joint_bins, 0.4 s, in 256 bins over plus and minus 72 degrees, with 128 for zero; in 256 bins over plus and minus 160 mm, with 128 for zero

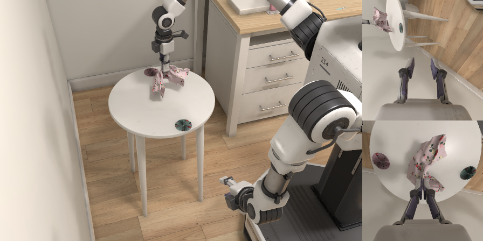R joints 140 45 96 -49 -46 -11, 508 -517 760, 0 0 -100, -28 96 0, 2. L joints 123 3 117 88 -50 -78, 484 91 736, 7 -78 -62, -14 61 -78, 40. Torso joints 490. Camera 813 688 1662, -21 -69 -70, -96 29 0

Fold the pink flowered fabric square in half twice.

128 126 128 131 128 139 3 128 128 128 128 128 128 106 128
